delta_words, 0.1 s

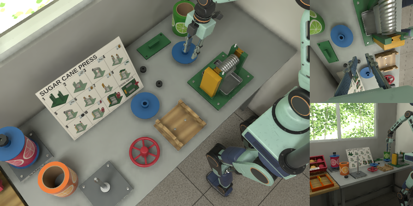R 145 998 682, -11 99 -12, 67 -1 -75, 32. Base. Camera 1982, 0 91 41, 100 1 0

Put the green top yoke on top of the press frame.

R left 33 down 18 away 36 tipaway 2 tipright 1 B500500500
